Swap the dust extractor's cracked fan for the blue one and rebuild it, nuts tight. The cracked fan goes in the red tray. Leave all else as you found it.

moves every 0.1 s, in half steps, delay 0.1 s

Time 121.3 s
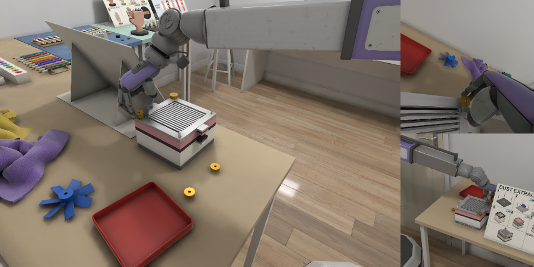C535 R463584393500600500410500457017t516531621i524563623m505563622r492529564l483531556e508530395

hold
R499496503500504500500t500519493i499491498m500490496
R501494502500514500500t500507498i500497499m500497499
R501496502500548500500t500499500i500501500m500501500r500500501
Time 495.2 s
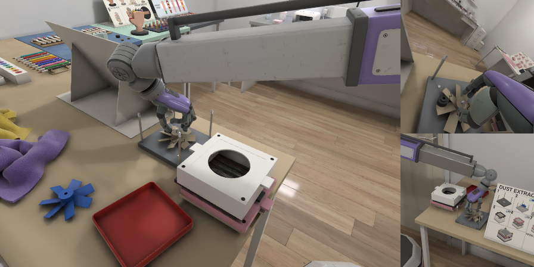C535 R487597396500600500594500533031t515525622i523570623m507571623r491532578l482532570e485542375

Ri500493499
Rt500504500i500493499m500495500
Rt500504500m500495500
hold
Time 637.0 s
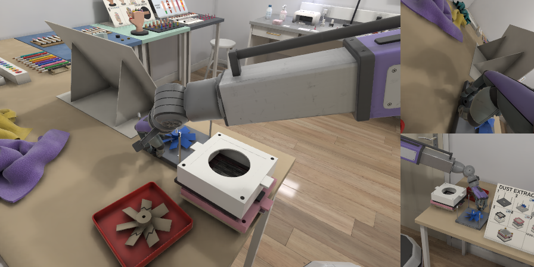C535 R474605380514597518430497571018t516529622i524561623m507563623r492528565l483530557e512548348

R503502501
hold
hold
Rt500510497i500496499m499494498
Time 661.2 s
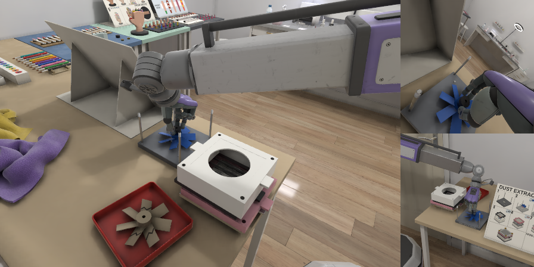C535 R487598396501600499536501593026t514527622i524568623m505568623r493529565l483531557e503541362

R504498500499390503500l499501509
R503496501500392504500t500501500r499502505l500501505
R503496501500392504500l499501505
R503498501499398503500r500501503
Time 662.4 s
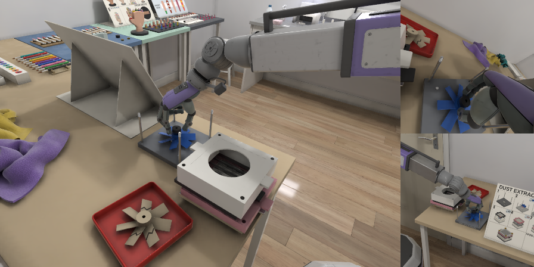C535 R487598396501600502404502471031t515525622i524570623m506570623r491531578l482533569e532540393

R499496503496392500500
R501498502496392498500l500500501
R501498502497390499500
R501498502499390498500
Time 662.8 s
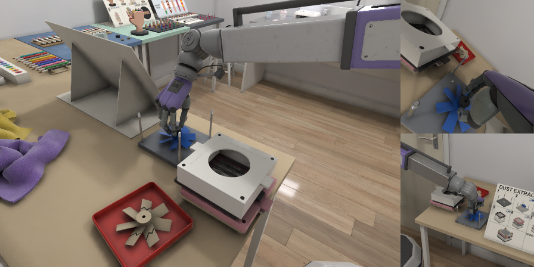C535 R487598396500600501454501411031t515525622i524570623m506570623r491531578l482532570e516541408

R500498500499392498500
R500498500498408497500
R500498500498450497500
R502496499499484498500
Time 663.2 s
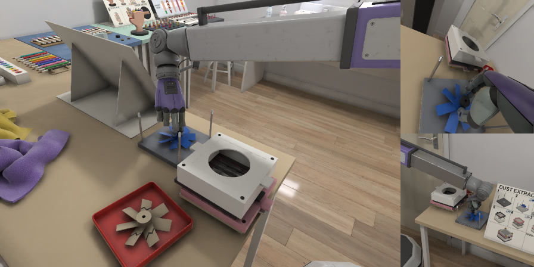C535 R487598396499600500528500404031t515525622i524570623m506570623r491531578l482532570e497542409

R503496501
hold
Rt500503500i500499500m500498500
Rt500505500i500497500m500496500
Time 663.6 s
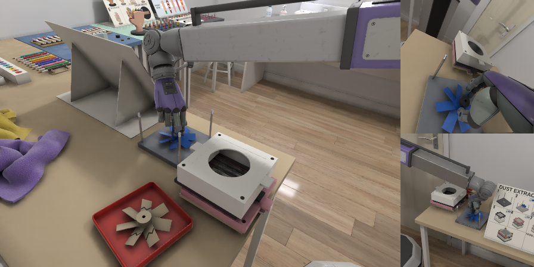C535 R487598396500600500535500406031t515525622i524570623m506570623r491531578l482532570e495542408

Rm500496500
Rt500504500i500497500m500496500
Rt500504500i500497500m500496500
Rt500499500i500497500m500496500
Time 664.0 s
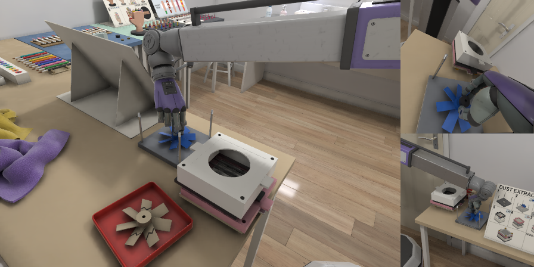C535 R487598396500600500535500406022t515529622i524567623m506566623r491531578l482532570e495542408

Ri500496500m500495500
Ri500496500m500501500
Rt501502500i500499500m500499500
Rt501510497i499497499m500496498r500500498l501500499
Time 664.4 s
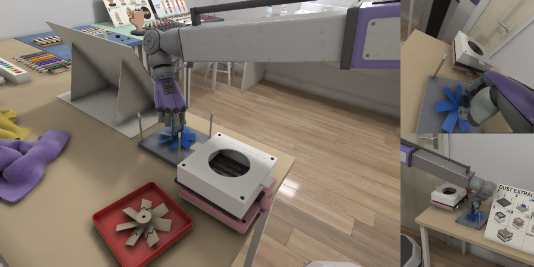C535 R487598396500600500535500406021t514528622i524564623m506563623r491531578l482532570e495542408

Rt502514496i499495498m500493497r500499496l501499496
Rt502514495i499493498m500493497l502499496
R503498501500516500500t502514495m500493497r500499496l502499496
R503498501500558500500r500499496l502500496
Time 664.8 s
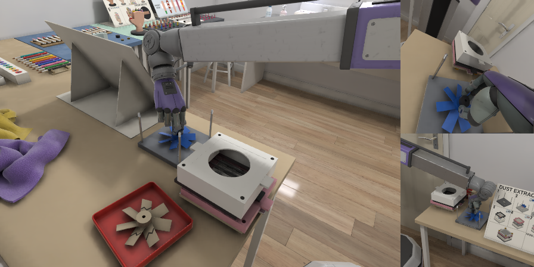C535 R487598396500600500535500406018t515530622i524564623m506563622r491531575l482532567e495542408

R503498501501594502500t502514495i499493498m499492497r500499496l501499496
R504498500501608502500t502516495i498491498m499491497r500499496l501499496
R504498500500610500500t503518494i498490498m499490496r500499496l500499496
R502498499500612500500t503519493m500490496r500499496
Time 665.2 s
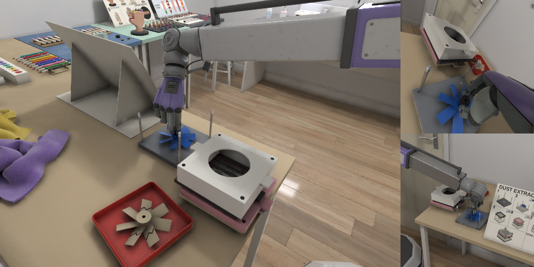C535 R487598396500600500479501402017t514531621i524564622m506562622r492529572l484530562e509542410

R502498499501610502500t504520493r500499496l500500498
R503498501502610503500r500500496l500501498
R503498501502610503500
R503498498501610502500r500500496
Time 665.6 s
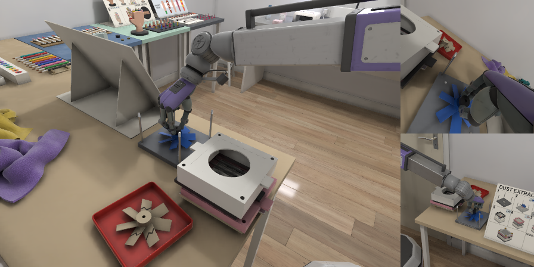C535 R487598396501600500415501447017t515531622i523563623m506562622r492528567l483530558e528541400

R503498498501606502500
R502498499501602502500
R502498499503596501500
R501498497503592501500
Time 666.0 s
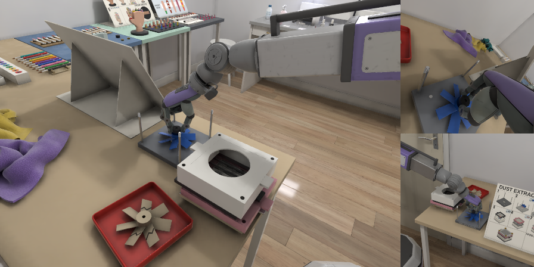C535 R487598397501600499403501522017t515531622i523564623m506562622r492528565l483531557e535540382

R501498497503592501500
R501498497503596501500
R500498500503602498500
R500498500503608498500
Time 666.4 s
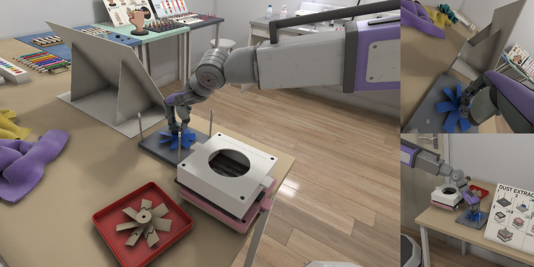C535 R487598396500600499438501578017t514531622i523564623m506563623r492528565l483531557e529540368

R500498500502610499500
R500498500502610499500
R500498500502610499500
R500498500502610499500
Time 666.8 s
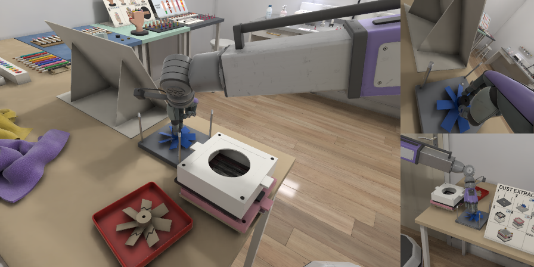C535 R487598396499600499513501599017t515531622i523564623m506562622r492528565l483531557e511541361

R501498502501610497500
R501498502499610498500
R501498502499612498500
R501498502499586498500
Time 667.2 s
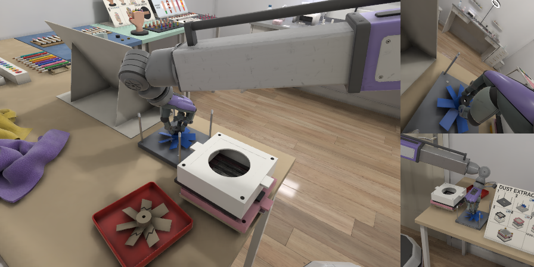C535 R487598396499600501586501551017t515531622i523564623m506562622r492528565l483531557e487542372

R501498502498544497500
hold
hold
R503496501498496501500t502514495i499492498m499493497
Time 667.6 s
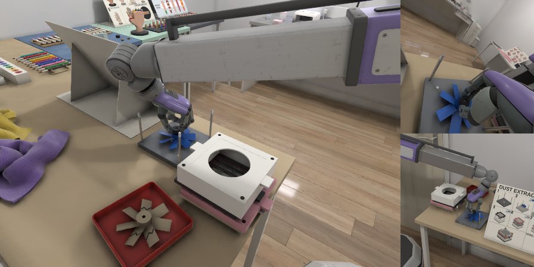C535 R487598396501600500597499524017t515531622i523564623m506562623r492528565l483531557e484542377

R503496501498486501500t501505498i500497499m500498499r500500499
R503496501501450502500t500499500i500501500m500501500r500500501
R503496501501414502500r499500500
R503496501500394500500t500499500i500501500m500501500r500500499
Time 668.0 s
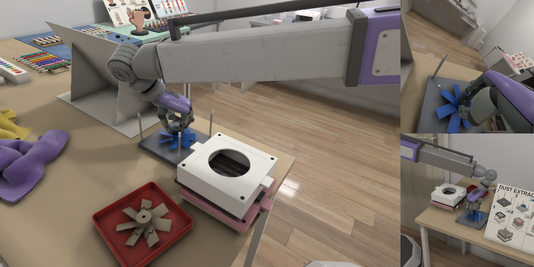C535 R487598396500600500592500540019t515530622i524565623m506563623r492528565l483531557e486542373

R501496502500392500500r500500499
R501496502501390502500t500498500i500503500m500503500
R503496501501392502500t500495500i500505500m501506500r500500503l500500503
R504498500501392502500t499495500m500506500r500501506l500500505
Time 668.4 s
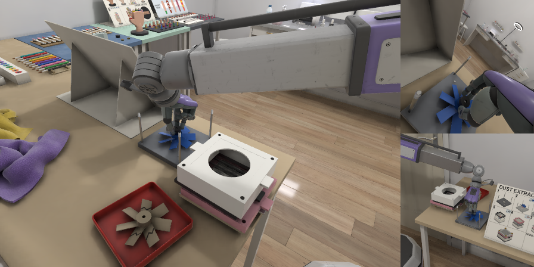C535 R487598396501600499537501593023t515528622i524566623m506565623r492528565l483531557e503541362

R504498500499392503500t500497500l499501510
R503498498499390503500m500501500r500500505l500500506
R503496501500392504500t500501500r500501503l500500503
R503498501500398504500r500501503l500501502
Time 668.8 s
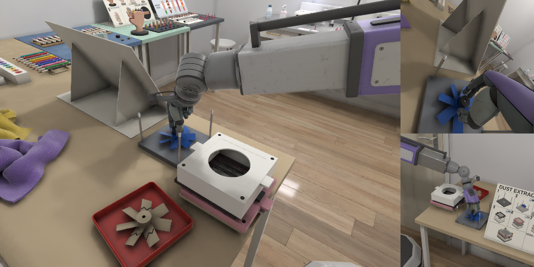C535 R487598396502600499460501591032t515524622i524571623m506571623r492529572l482531565e523540363

R504498502498408504500r499501503l500502504
R502496503498410504500r499501503
R500496504498410504500
R501498502498408501500r500501502
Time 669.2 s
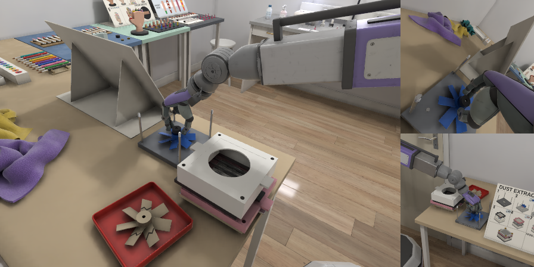C535 R487598396501600501409501542031t515525622i524571623m506571623r491530576l482533568e534540376

R501498502497402502500r500501501l500500501
R501496502497394502500
R499496503497392502500l500500501
R498496501496392500500
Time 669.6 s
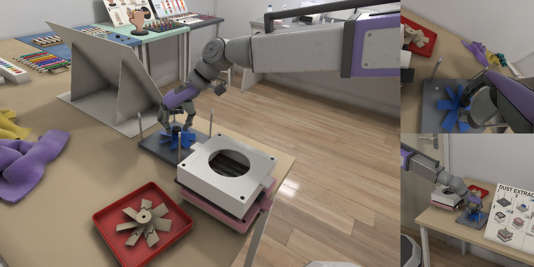C535 R487598396501600502404501472031t515525622i524571623m506571623r491531578l482533569e532541393

R500496500496390500500l500500501
R501498502497390499500
R501498502497390499500
R501498502498392497500l500500501
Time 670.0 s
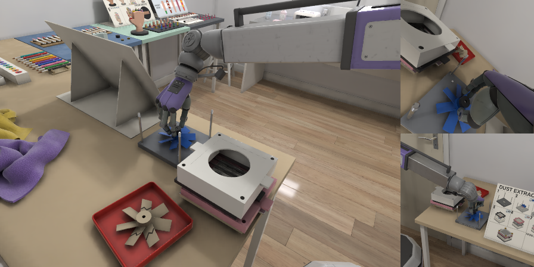C535 R487598396499600501453501412031t515525622i524571623m506571623r491532578l482533570e517541407

R501498502498392497500
R500498500498404497500
R500496500498444497500
hold
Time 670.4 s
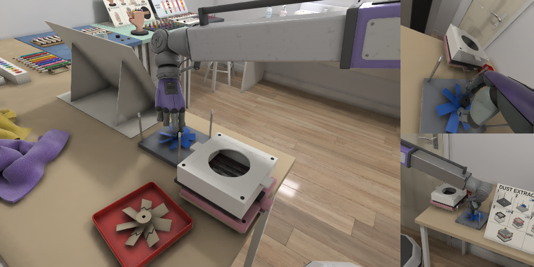C535 R487598396499600500532500405031t515525622i524571623m506571623r491532578l482533570e495542408

R503498501499498498500
hold
R502498499500500500500
Rt500502500i500498500m500497500
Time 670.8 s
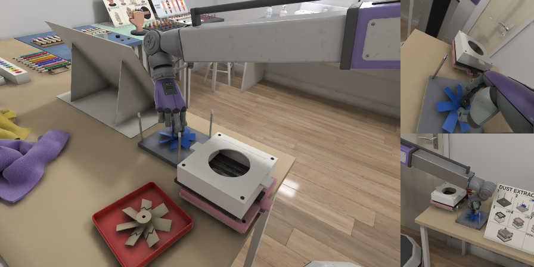C535 R487598396500600500534500406031t515525622i524571623m506571623r491532578l482532570e495542408

Rt500505500i500495500m500495500
Rm500495500
Rt500504500i500495500m500495500
Rt500499500i500495500m500495500
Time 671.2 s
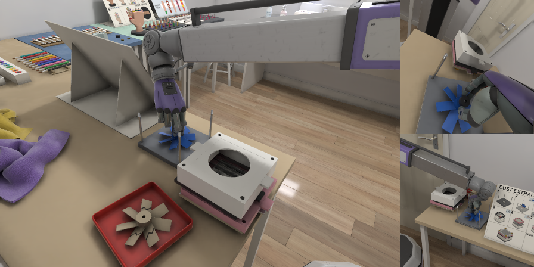C535 R487598396500600500534500406024t515528622i524567623m506566623r491532578l482532570e495542408

Ri500495500m500495500
Ri500495499m500499500
Rt501507498i499497499m500497498r500500499
Rt502516496i499494499m499493497r500499496l501499497
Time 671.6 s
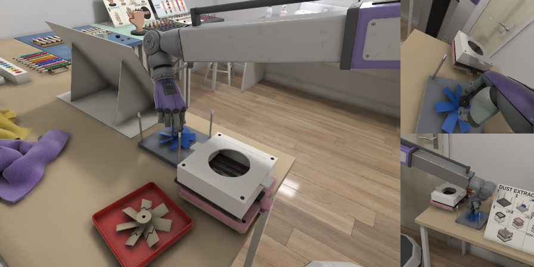C535 R487598396500600500534500406021t515527622i524562623m507563623r491532578l482532570e495542408

Rt502522492i498490497m499489495
R503498501500512500500i498489497r500499496l502499496
R503498501500552500500t502521493i498488497r500499496l502500496
R503498501501590502500m500489496r500499496l502500496
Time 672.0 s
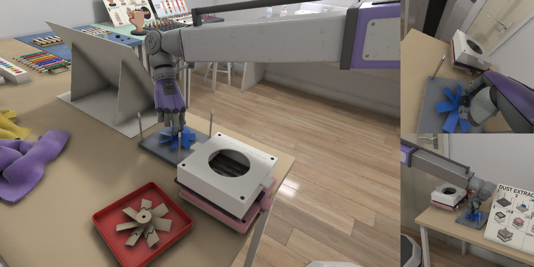C535 R487598396501600500519500402018t514530622i524562623m506562623r491530574l483531565e498542409

R503498501501606502500r500499496l501499496
R503498501500610500500r500499496l501499496
R503498501501612502500
R501498502501610502500i498490497r500499496l500500497
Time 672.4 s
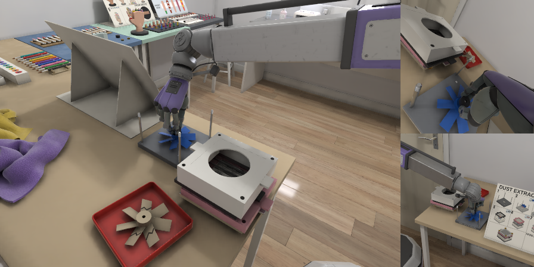C535 R487598396501600500452501412017t514530622i524561623m507563623r492529571l484530561e514542409

R503498501501610502500
R503498501501610502500r500499496l500500498
R503498501502610503500r500500496
R503498501504608502500
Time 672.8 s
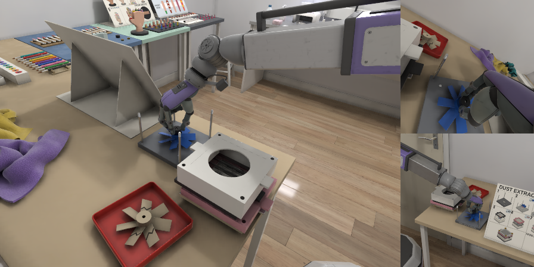C535 R487598396501600499404501474017t514530622i524562623m507563623r492528567l483530558e531541396

R503498501503600501500
R503498501503594501500t504520492r500500497
R502500499503592501500
R502500499503590501500
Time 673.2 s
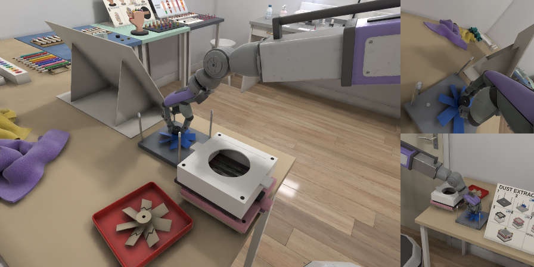C535 R487598396501600499411501545018t515530622i524562623m507563623r492528565l483530557e535540378

R502498499502594499500
R503498501502602499500
R503498501503606498500
R503498501503610498500
